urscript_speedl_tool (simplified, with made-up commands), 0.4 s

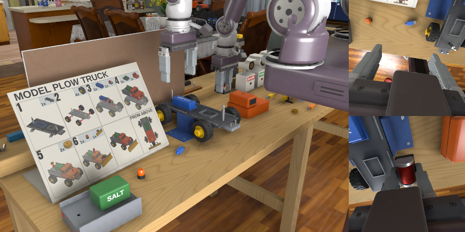R 175 377 1110, 0 100 1, 75 -1 66, 33. L 8 258 887, -1 100 1, 72 0 69, 92. Base. Camera 1329, -1 40 91, 100 2 0

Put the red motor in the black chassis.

right: speedl(in_tool([-0.035, -0.199, 0.061, 0.00, -0.01, -0.12]), a=5)
right: rq_move(192)
left: speedl(in_tool([0.000, -0.001, 0.000, 0.00, 0.00, 0.00]), a=5)
left: rq_move(5)
set_base([0.000, 0.000, 0.000])
